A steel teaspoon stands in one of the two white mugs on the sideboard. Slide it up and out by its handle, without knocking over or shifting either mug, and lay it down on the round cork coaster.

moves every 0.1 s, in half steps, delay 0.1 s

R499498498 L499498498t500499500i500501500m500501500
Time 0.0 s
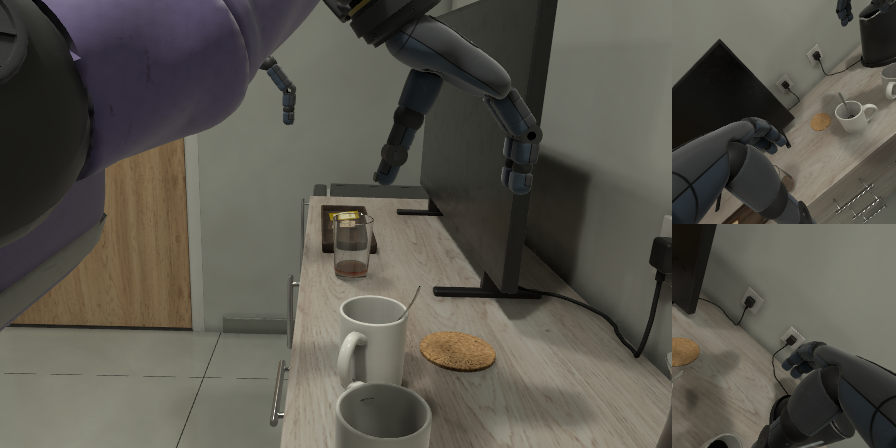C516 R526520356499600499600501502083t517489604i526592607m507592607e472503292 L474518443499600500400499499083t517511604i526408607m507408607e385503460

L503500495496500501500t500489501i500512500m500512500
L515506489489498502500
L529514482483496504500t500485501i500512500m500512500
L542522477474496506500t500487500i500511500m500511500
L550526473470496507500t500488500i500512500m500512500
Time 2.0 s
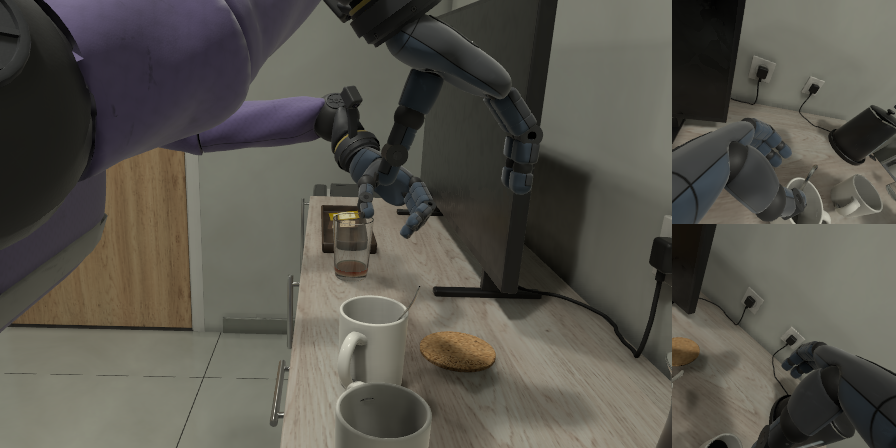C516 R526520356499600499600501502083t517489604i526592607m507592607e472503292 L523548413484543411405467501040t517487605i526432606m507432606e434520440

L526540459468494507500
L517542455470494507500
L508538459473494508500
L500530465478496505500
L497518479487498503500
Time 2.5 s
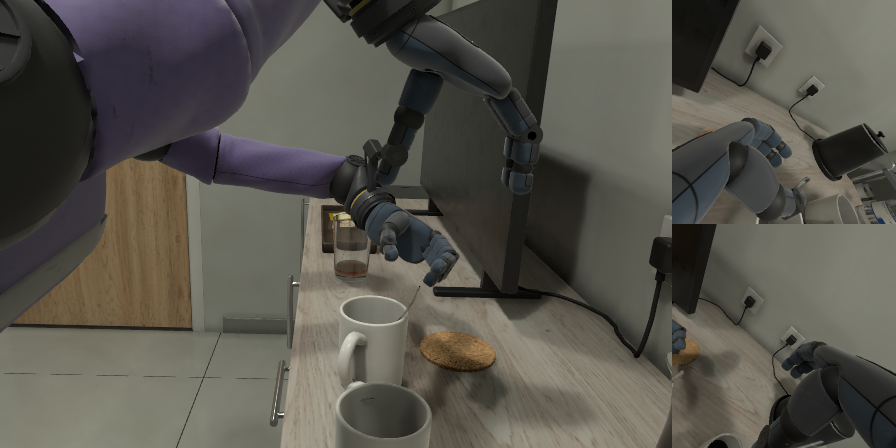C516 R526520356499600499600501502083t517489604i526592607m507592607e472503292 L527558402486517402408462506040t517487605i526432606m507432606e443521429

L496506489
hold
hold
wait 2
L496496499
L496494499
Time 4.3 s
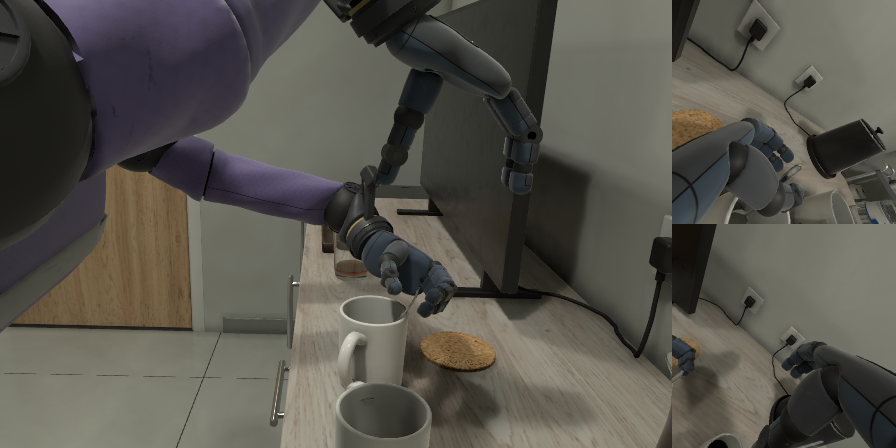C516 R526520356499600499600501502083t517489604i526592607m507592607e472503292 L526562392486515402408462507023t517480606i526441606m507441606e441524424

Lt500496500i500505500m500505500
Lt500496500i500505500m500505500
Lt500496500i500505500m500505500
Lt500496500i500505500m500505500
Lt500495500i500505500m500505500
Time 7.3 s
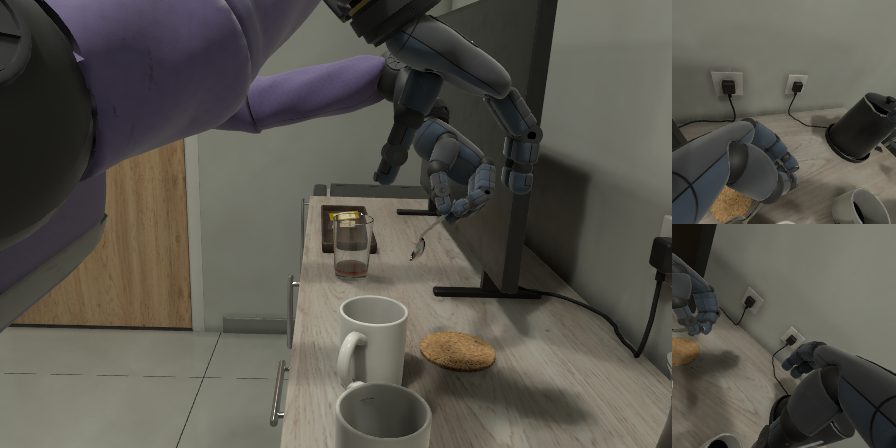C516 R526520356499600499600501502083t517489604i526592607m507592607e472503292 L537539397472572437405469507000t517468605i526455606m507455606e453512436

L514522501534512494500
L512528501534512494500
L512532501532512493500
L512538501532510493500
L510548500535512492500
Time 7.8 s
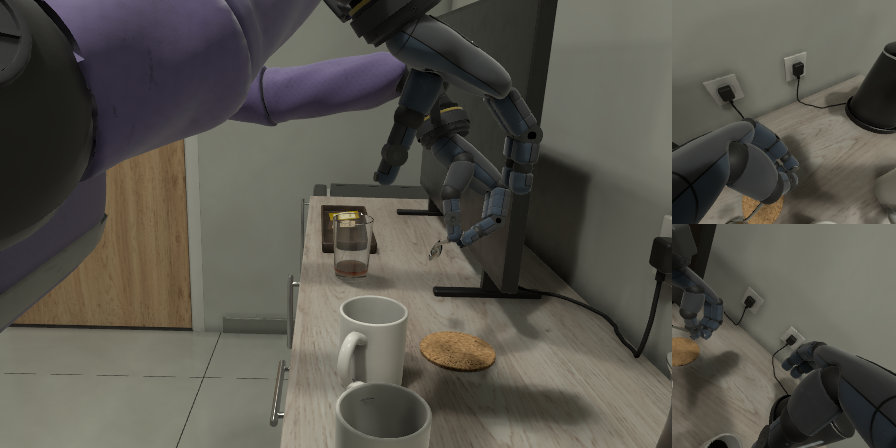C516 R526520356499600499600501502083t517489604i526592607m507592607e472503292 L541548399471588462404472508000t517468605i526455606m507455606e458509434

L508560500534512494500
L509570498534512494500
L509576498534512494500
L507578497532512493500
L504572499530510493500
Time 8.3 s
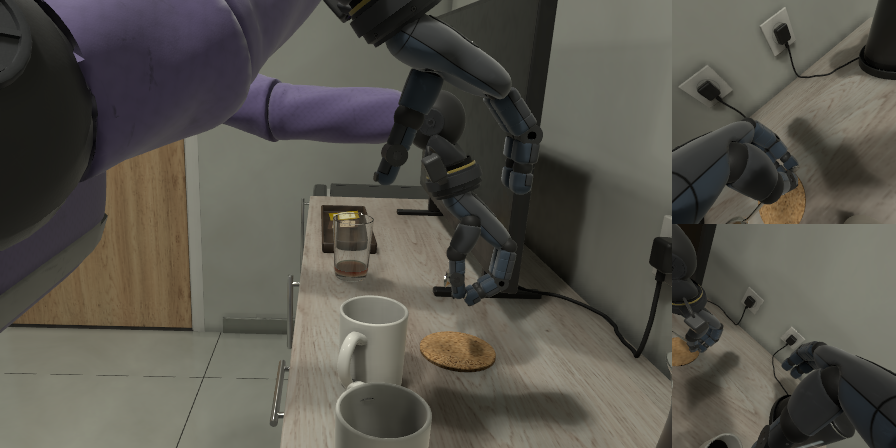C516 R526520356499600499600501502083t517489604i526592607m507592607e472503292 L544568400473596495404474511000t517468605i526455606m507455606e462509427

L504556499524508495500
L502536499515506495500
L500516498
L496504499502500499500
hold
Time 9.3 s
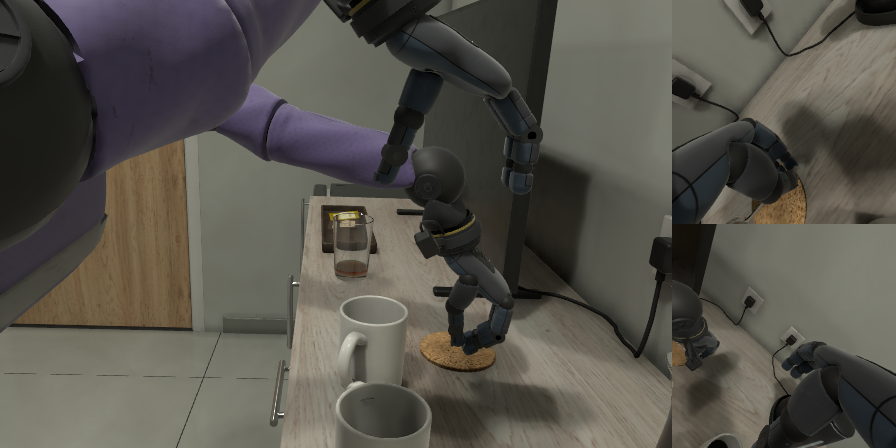C516 R526520356499600499600501502083t517489604i526592607m507592607e472503292 L544582400477597508404477513000t517468605i526455606m507455606e464510420

L499522498
L498520500500500498500
L498512500501502496500
L496506499
L496502499
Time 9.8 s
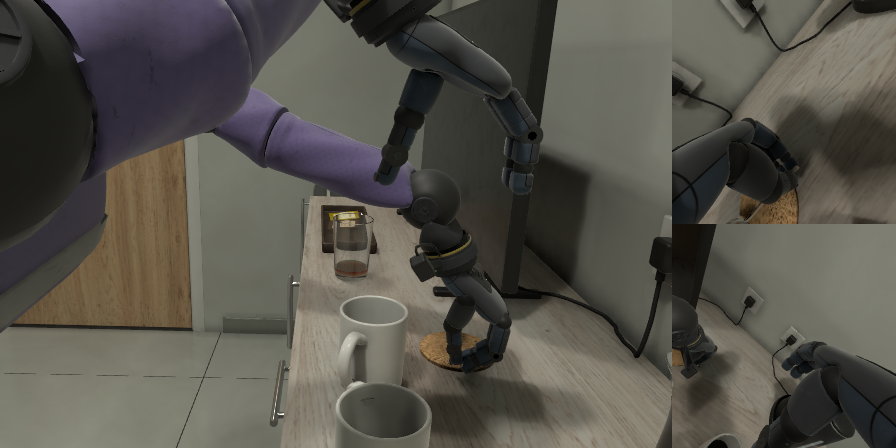C516 R526520356499600499600501502083t517489604i526592607m507592607e472503292 L545586401479597509403478514000t517468605i526455606m507455606e464510417

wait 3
Lt500495498i500504498m500502499
Lt501500500i500501500m500501500
Lt500502500i500498500m500498500
Lt500504500i500495500m500495500
Lt500510500i500487500m500491500
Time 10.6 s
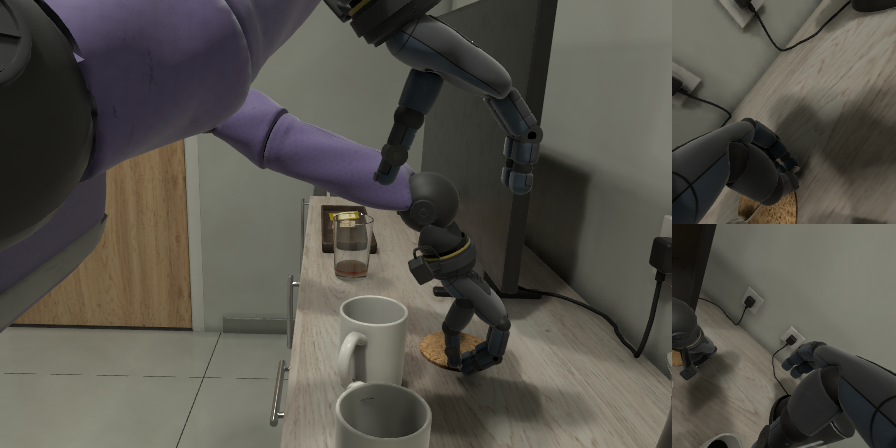C516 R526520356499600499600501502083t517489604i526592607m507592607e472503292 L545586401479597509403478514004t517471605i526452606m507452606e464510417

Lt500517500i500481500m500481500
Lt500514500m500486500
Lt500508500i500490500m500490500
Lm500495500
hold
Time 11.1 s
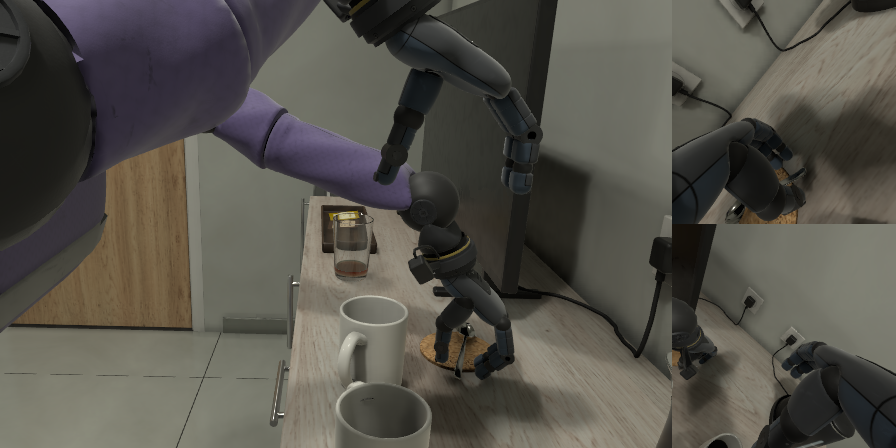C516 R526520356499600499600501502083t517489604i526592607m507592607e472503292 L545586401480598509403479514034t517486606i526436606m507436606e464510417

Lm500497500
hold
hold
hold
L496496499
hold
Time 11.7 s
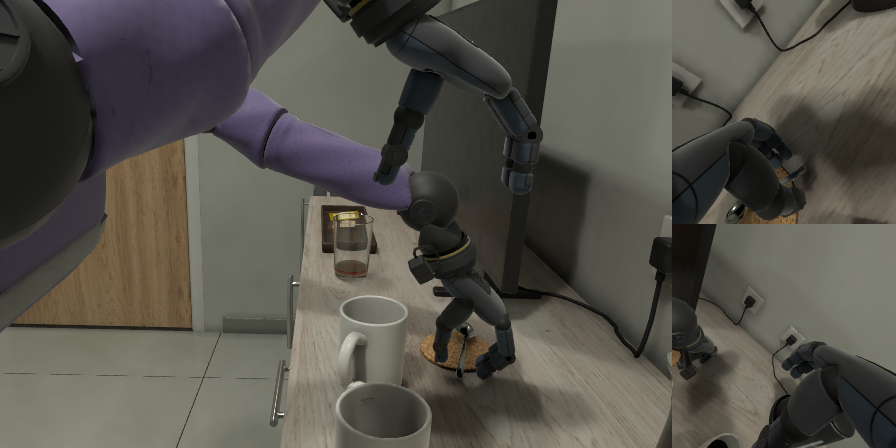C516 R526520356499600499600501502083t517489604i526592607m507592607e472503292 L545586401480598509403479514036t517486606i526434606m507434606e464510417

L498488500
L498474500
L497456497m500500501
L494438499m500501500
L490426500
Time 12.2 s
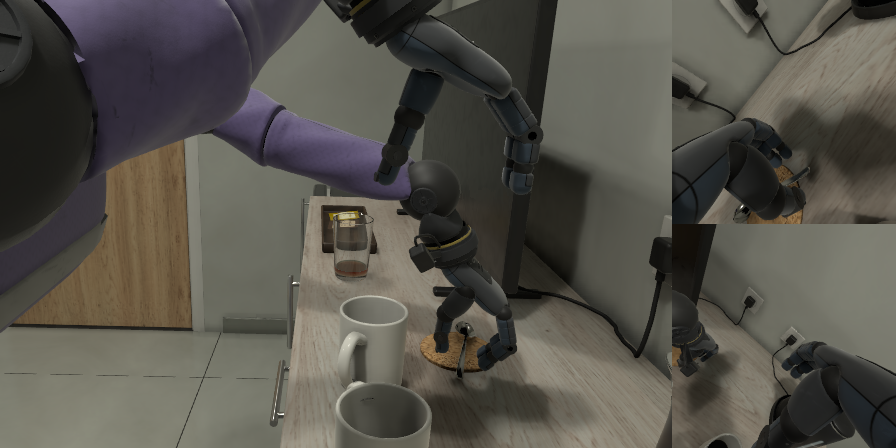C516 R526520356499600499600501502083t517489604i526592607m507592607e472503292 L544580400480597509403478514036t517486606i526434607m507434607e462511422

L480422499
L467426498
L461430499
L461444499
L471460499
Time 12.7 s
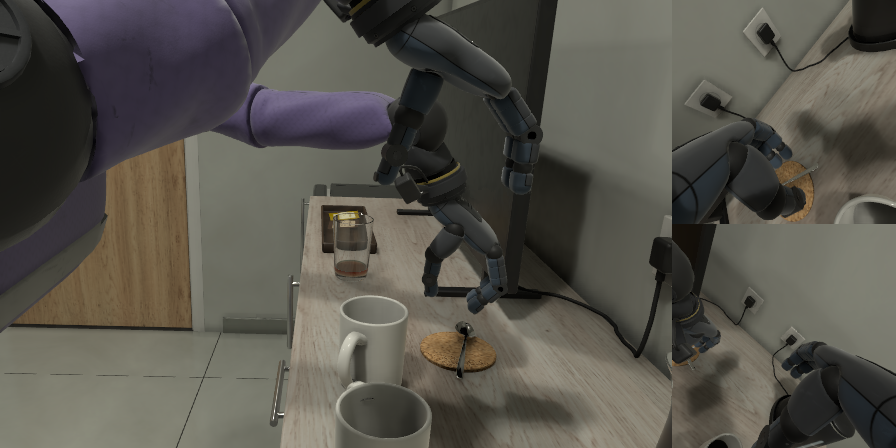C516 R526520356499600499600501502083t517489604i526592607m507592607e472503292 L537560401480598509403479514036t517486606i526434607m507434607e455512433

L482476500
hold
L497496497
hold
hold
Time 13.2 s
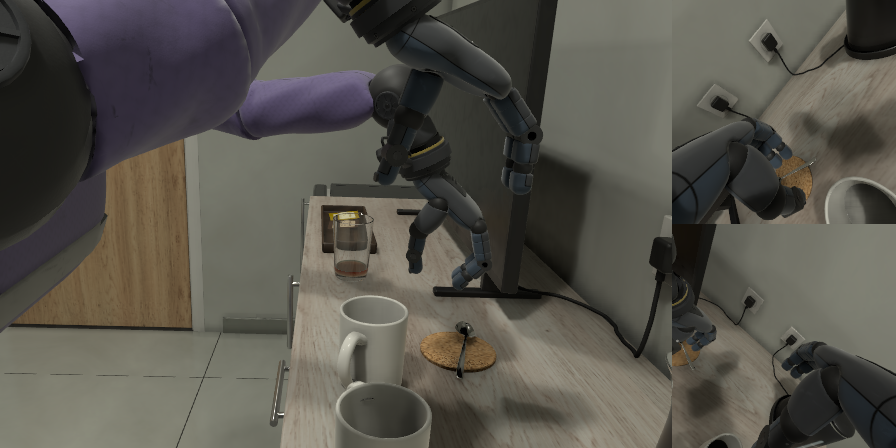C516 R526520356499600499600501502083t517489604i526592607m507592607e472503292 L535557401480597509403478514036t517486606i526434607m507434607e454512435

hold
hold
hold
hold
hold
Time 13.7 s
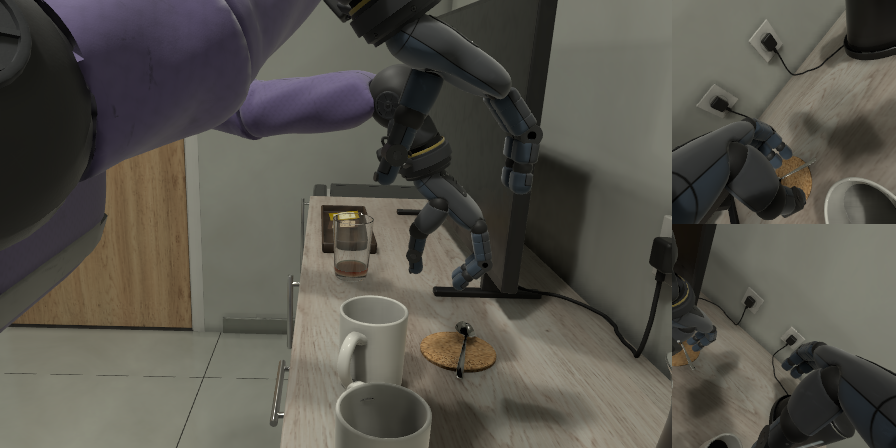C516 R526520356499600499600501502083t517489604i526592607m507592607e472503292 L535557401479597509403478514036t517486606i526434607m507434607e454512434

done
